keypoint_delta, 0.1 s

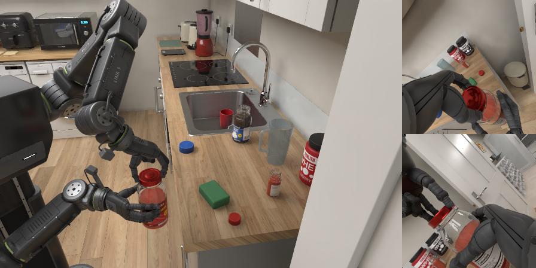R -135 526 561, 91 0 41, 41 0 -91, 81, tips 12 -12 102, 18 90 104, 3 90 104, -10 92 102, -24 88 85. L -131 457 560, 0 100 0, -93 0 -36, 52, tips 13 -8 105, 20 -72 105, 5 -73 106, -9 -36 47, -18 -35 43. Camera 680, 0 51 86, 100 0 0

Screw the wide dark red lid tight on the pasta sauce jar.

R500500500t500502501i500496502m500497501r500493500l501499501 L499498500515500506487500495t503459488i498522497m500521494r500500500l500500501
